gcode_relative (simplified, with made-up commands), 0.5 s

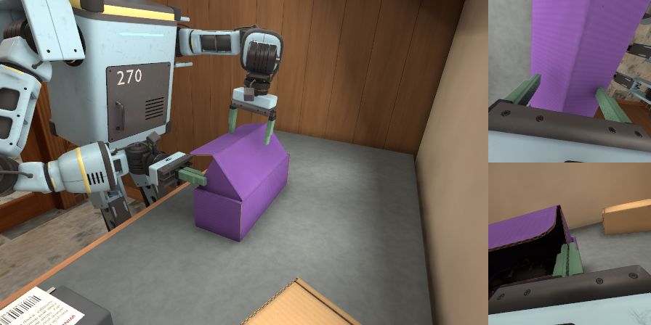R 451 -185 135, 100 -1 -4, -1 -100 -2, 2. L 476 7 200, -12 0 -99, -99 -1 12, 101. Base. Camera 805 -673 450, -41 82 -41, 89 46 3

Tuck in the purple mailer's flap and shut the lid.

T1 G91 G1 X0.0 Y0.0 Z0.0 A0.0 B0.0 C0.0 S0.0
T2 G91 G1 X3.4 Y0.1 Z-13.0 A-0.2 B7.8 C-0.1 S93.8
